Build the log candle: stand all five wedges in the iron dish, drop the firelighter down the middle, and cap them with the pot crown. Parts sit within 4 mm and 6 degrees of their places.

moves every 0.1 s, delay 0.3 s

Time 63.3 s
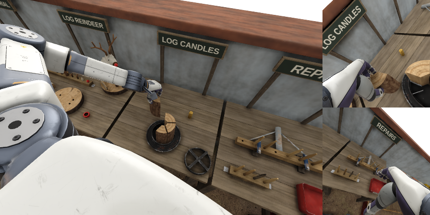C555 R616617245500600500557500582096t515488623i521606624m504606625r487607622l472604602e586607153 L489650368499600501428500431025t515481624i515427625m506455562r490458556l478459551e407557336 E535555

L517502455500534500500e505503504
L523505456500532500500e513509510
L520508464500527500500e515509512
L513507476500517500500
L506503489500508500500
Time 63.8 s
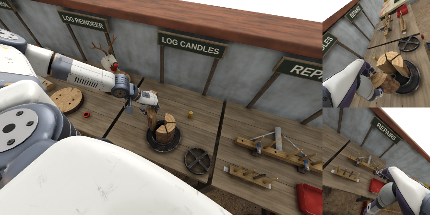C555 R616617245500600500557500582096t515488623i521606624m504606625r487607622l472604602e586607153 L487651347500600500402500482025t515481624i515427625m506455562r490458556l478459551e399553330 E535555

hold
hold
hold
hold
hold
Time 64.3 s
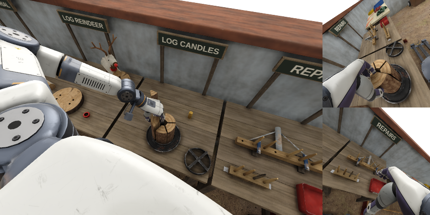C555 R616617245500600500557500582096t515488623i521606624m504606625r487607622l472604602e586607153 L492653339500600500400500502025t515481624i515427625m506455562r490458556l478459551e403556333 E535555

L501501500
L501503500499500500500
L501505500
L501506501499499500500
L501506500e502504501
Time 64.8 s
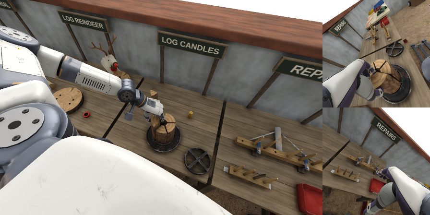C555 R616617245500600500557500582096t515488623i521606624m504606625r487607622l472604602e586607153 L492654339500600500400500502025t515481624i515427625m506455562r490458556l478459551e403556333 E535555

L500506500e501505500
L500506499e501505500
L500506500500500499500e501505500
L501505500
L501505500500500499500
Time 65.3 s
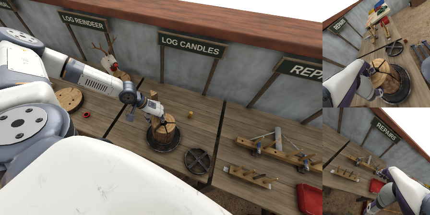C555 R616617245500600500557500582096t515488623i521606624m504606625r487607622l472604602e586607153 L492657339500600499400500501025t515481624i515427625m506455562r490458556l478459551e404558334 E535555

L501505500
L501506500
L500506499500500499500
L500505500
hold
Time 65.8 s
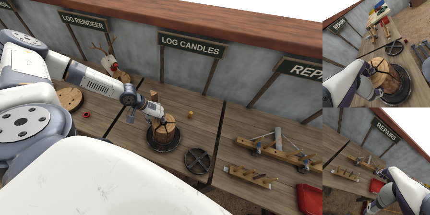C555 R616617245500600500557500582096t515488623i521606624m504606625r487607622l472604602e586607153 L493660339501600499400501501025t515481624i515427625m506455562r490458556l478459551e405560335 E535555

hold
L500501500t500482496i502517496r500499499
Lt500492499i501508499r500499500
Lt500501500i500499500r500501500
Lt500503500i500498500r500501500
Lt500504500i500496500
Lt500505500i500495500m500501504r500500503l500500502
Lt500503500m500501506r500501504l500501503
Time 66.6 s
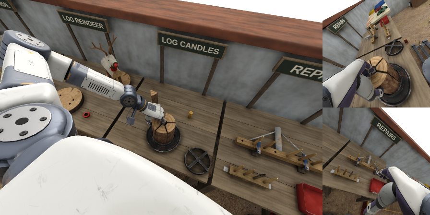C555 R616617245500600500557500582096t515488623i521606624m504606625r487607622l472604602e586607154 L493662339502600499400502501027t515482624i515426625m506455562r490458556l478459551e406561336 E535555

Lt500501500i500498500m500500506r500501507l501502506
L500499499m500500506l500501504
L501487500500500501500m500501505r500500504l500500502
L501469501501500502500m500501504r500500502l500500502
L500464506501494501500r500500502
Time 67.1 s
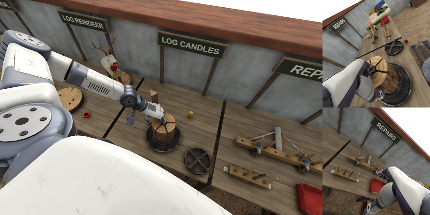C555 R616617245500600500557500582096t515488623i521606624m504606625r487607622l472604602e586607153 L493662339502600499400502501034t515486624i515420625m506456568r490459561l478460554e406561336 E535555

L498472511501486501500t500501500i500499500
L497485518500476501500m500500501r500500501l501500501
L497495525500469501500i500499500l501500501e492507492
L497500531500464500500t500501500i500499500e495511494
L496501534500461500500l500501501
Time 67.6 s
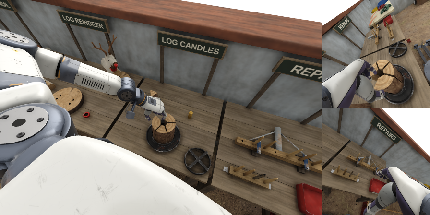C555 R616617245500600500557500582096t515488623i521606624m504606625r487607622l472604602e586607154 L493651341501600500400501493033t515486624i515420625m506457574r490460565l478460558e401557332 E535555

L497500535500459499500t500501500i500499500
L497501534500458500500t500501500i500499500
L497502534501458500500t500502500i500498500
L497502534501459500500t500501500i500499500
L496503534500459500500t500501500i500499500
